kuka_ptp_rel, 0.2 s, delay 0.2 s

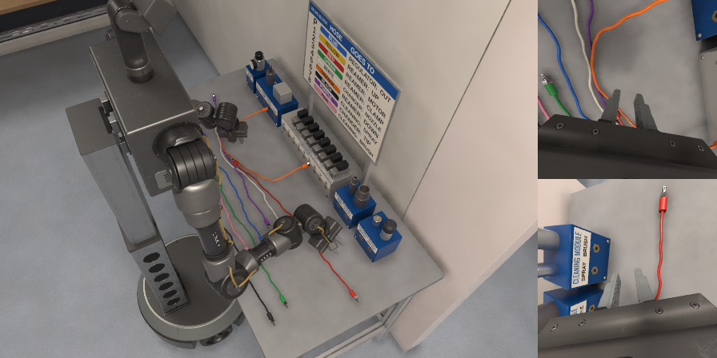R joints -6 25 -11 105 9 -72 84, 468 -414 80, 47 -30 -83, -87 -33 -37, 26. L joints 7 24 -55 116 19 -101 96, 360 177 78, 22 16 -96, 84 -53 10, 26. Torso joints 937. Base. Camera -51 -906 1437, 26 51 -82, 89 -45 0

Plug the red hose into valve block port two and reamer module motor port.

R: PTP_REL {A1 3.21, A2 -2.84, A3 9.80, A4 -4.79, A5 -4.45, A6 -1.91, A7 -2.21}
L: PTP_REL {A1 2.43, A2 -0.07, A3 -5.68, A4 -0.57, A5 -0.97, A6 -1.02, A7 10.13}
